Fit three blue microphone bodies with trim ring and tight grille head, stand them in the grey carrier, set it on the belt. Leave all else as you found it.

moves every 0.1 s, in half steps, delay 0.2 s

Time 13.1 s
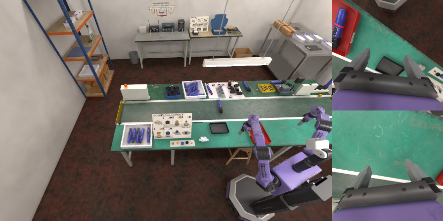C551 R854835466500600500408500460094e803751405 L680817432500600500408500460094e659750351

hold
R500496500 L500496500
R500486500e500486500 L500486500e500486500
R500470500e500470500 L500470500e500470500
R500452500e500452500 L500452500e500452500
R499436498e499442498 L499438498e501442498
R499430498e499438496 L499430498e501440498
R499432498e499440498 L500432500e501440498
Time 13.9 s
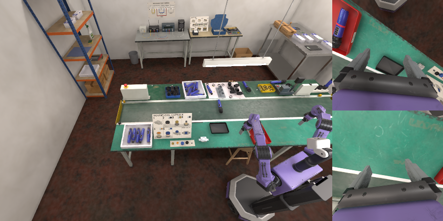C551 R854831466500600500408500460094e803748405 L680813432500600500408500460094e659747351

R500436500e499440498 L500436500e502442499
R500440500e500442500 L500440500e500442500
R500442500e500442500 L500442500e500442500
R500444500e500442500 L500444500e500442500
R500444500e500442500 L500444500e500442500
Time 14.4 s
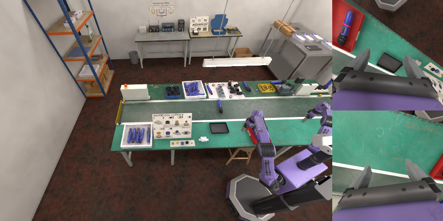C551 R854818466500600500408500460094e803736405 L680800431500600500408500460094e660735351

R500442500e500442500 L500444500e500442500
R500442500e500442500 L500442500e500442500
R500444500e501442502 L500446500e498442501
R500454500e501444504 L500454500e496444501
R500470500e501460504 L499470498e496458501
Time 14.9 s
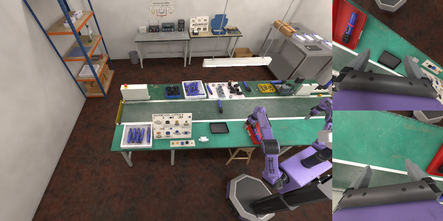C551 R854807466500600500408500460094e803725405 L680789432500600500408500460094e660724351

hold
hold
hold
L498502501502500499495
L487520499507506502500
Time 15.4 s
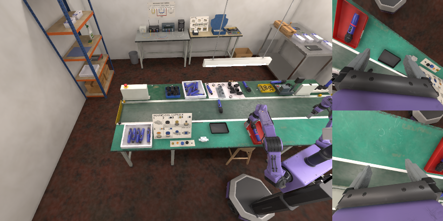C551 R854801466500600500408500460094e804717405 L680783431500600500408500460094e659717351

L474544497516512504492
L455576496525520507500
L442600494534526509492
L433614492539530512500e440506459
L435614491541532511497
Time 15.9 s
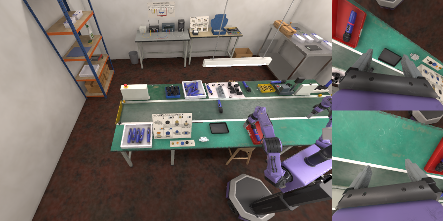C551 R854801466500600500408500460094e804717405 L677789431498600506407501464081e656716349

L448594492536528509500
L463570494527522507500
L480540495
hold
hold
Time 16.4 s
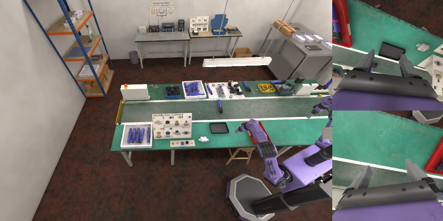C551 R853801466500600500408500460094e804718405 L666809430495595530402501483070e647718342

L500502500502500499500
hold
hold
hold
R496500501
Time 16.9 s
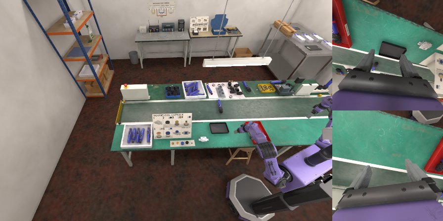C551 R854801466500600500408500460094e804717405 L665811430495594534401500485070e646718342

R486502508
R462506519502500499500e491496498
R427512535504500501500e486494494
R389516550509498502500e478490490
R352518563511496501500e470488488
R315520565513496501500e463486486
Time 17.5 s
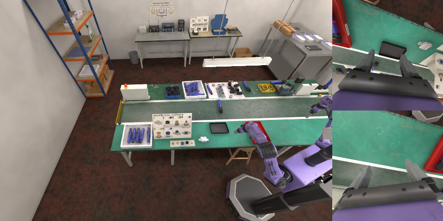C551 R849802469500600501408500460094e802717405 L665811430495594534401500485070e646718342

R279518563515494502500e457484481
R248518549518492503500e452484478
R224516531521488507500e449482473
R209514506521486509500e448484469
R205510478522484510500e448484465
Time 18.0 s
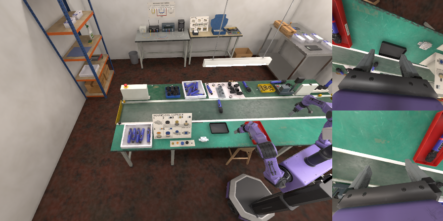C551 R814806481499600509410503457094e795715402 L665811430495594534401500485070e646718342

R211510449520482513500e450486464
R227510424518480513500e454486463
R250512404515478517500e459488464
R281512394513480517500e464492467
R318512392509482516500e468494469
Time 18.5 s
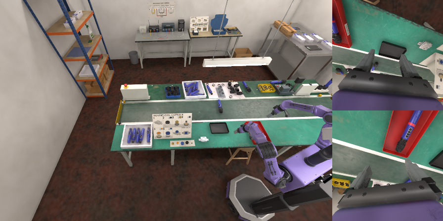C551 R758809477493597522414505449094e784712396 L665811430495594534401500485070e646718342

R356510402506484515500e476496476
R394508420503486512500e484496482
R433508446e491498490
R465504471e497500497 L500500500
hold
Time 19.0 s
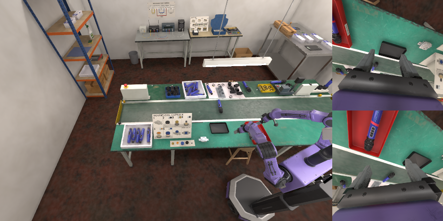C551 R723811457481594527420502439094e777710390 L665811430495594534401500485070e646718342

hold
hold
hold
B500500502
B500500508
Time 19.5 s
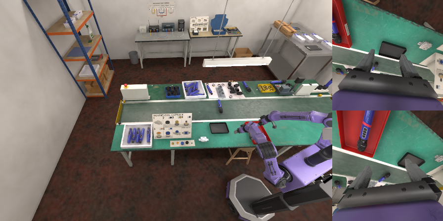C551 R718812453479594527422500438094e776710389 L665811430495594534401500485070e646718342

B500500517
B500500527
L498500499 B500500536
R498500499 B500500545
B500500553
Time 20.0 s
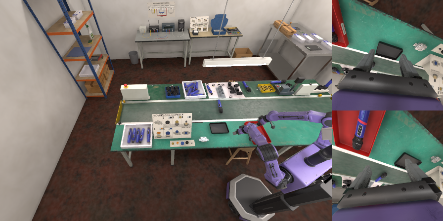C551 R712812452477594525425500434094e774710390 L660811426493594534402500480070e645718338

R498500499 L498500499 B500500561
B500500568
L499498496 B500500574
B500500579
R499498498 B500500583
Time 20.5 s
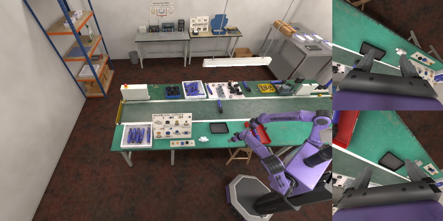C551 R687812443473594520440500420094e761710395 L641811407487594532408500461070e645718319

L499500498 B500500586
B500500589
B500500590
R499500498 B500500591
B500500590
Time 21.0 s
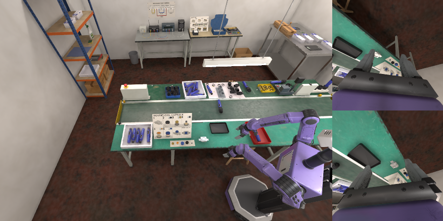C551 R655812422468594512465500406094e740710397 L621811374478594527423500436070e650718291

B500500588
B500500585
B500500581
R501500502 B500500577
B500500571
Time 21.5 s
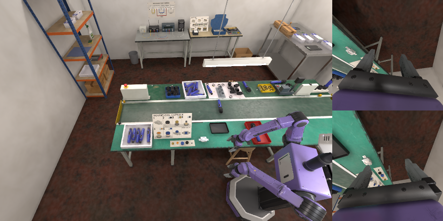C551 R630812391466594502495500400094e718710393 L612811335471594519446500416070e664718265

B500500564
L501498502 B500500557
B500500549
R503500503 B500500541
L501500502 B500500531
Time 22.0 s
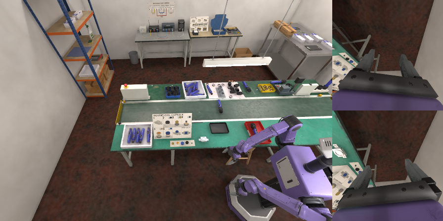C551 R618812364467594494518500402094e703710385 L613811305468594512466501406070e681718248

B500500522
L499500504 B500500513
R499500504
hold
hold
